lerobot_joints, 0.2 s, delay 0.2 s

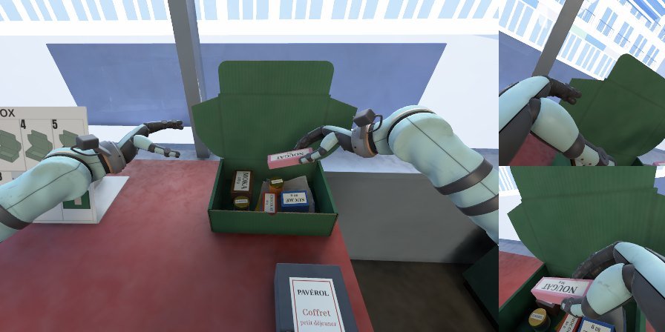R joints 66 53 -27 98 95 -67 82, 620 -96 1003, -5 79 -61, 100 4 -3, 25, tips 12 17 104, 18 56 105, 4 56 105. L joints 51 68 -28 104 91 -16 71, 626 176 1034, 21 -96 -18, -97 -18 -17, 81, tips 13 10 103, 17 -90 104, 3 -90 105. Torso joints 157. Base. Head 2 24. Camera 216 3 1281, 79 3 -62, 3 -100 -1
{"right_j1.pos": 66.2, "right_j2.pos": 52.5, "right_j3.pos": -26.9, "right_j4.pos": 98.2, "right_j5.pos": 94.5, "right_j6.pos": -66.7, "right_j7.pos": 81.5, "right_grip.pos": 32, "right_thumb_x.pos": 12.1, "right_thumb_y.pos": 17.5, "right_thumb_z.pos": 104.4, "right_index_x.pos": 18.1, "right_index_y.pos": 55.6, "right_index_z.pos": 104.9, "right_middle_x.pos": 3.5, "right_middle_y.pos": 55.5, "right_middle_z.pos": 105.4, "left_j1.pos": 51.3, "left_j2.pos": 68.4, "left_j3.pos": -28.2, "left_j4.pos": 104.3, "left_j5.pos": 90.5, "left_j6.pos": -16.2, "left_j7.pos": 70.8, "left_grip.pos": 100, "left_thumb_x.pos": 12.5, "left_thumb_y.pos": 10.2, "left_thumb_z.pos": 102.9, "left_index_x.pos": 17.5, "left_index_y.pos": -89.6, "left_index_z.pos": 104.0, "left_middle_x.pos": 3.2, "left_middle_y.pos": -90.0, "left_middle_z.pos": 105.4, "t1.pos": 157.1, "forward.pos": 0.0, "left.pos": 0.0, "turn_left.pos": 0.0, "pan.pos": 1.9, "tilt.pos": 24.0}

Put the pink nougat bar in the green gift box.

{"right_j1.pos": 72.6, "right_j2.pos": 41.0, "right_j3.pos": -30.6, "right_j4.pos": 84.3, "right_j5.pos": 92.7, "right_j6.pos": -64.1, "right_j7.pos": 73.0, "right_grip.pos": 13, "right_thumb_x.pos": 13.1, "right_thumb_y.pos": 26.5, "right_thumb_z.pos": 103.0, "right_index_x.pos": 17.8, "right_index_y.pos": 50.4, "right_index_z.pos": 103.8, "right_middle_x.pos": 3.6, "right_middle_y.pos": 51.7, "right_middle_z.pos": 104.3, "left_j1.pos": 45.4, "left_j2.pos": 67.2, "left_j3.pos": -25.1, "left_j4.pos": 99.2, "left_j5.pos": 99.6, "left_j6.pos": -10.8, "left_j7.pos": 66.8, "left_grip.pos": 100, "left_thumb_x.pos": 12.6, "left_thumb_y.pos": 10.3, "left_thumb_z.pos": 102.9, "left_index_x.pos": 17.4, "left_index_y.pos": -88.9, "left_index_z.pos": 104.1, "left_middle_x.pos": 3.3, "left_middle_y.pos": -90.1, "left_middle_z.pos": 104.8, "t1.pos": 156.8, "forward.pos": -0.1, "left.pos": 0.1, "turn_left.pos": 0.0, "pan.pos": 2.1, "tilt.pos": 24.0}
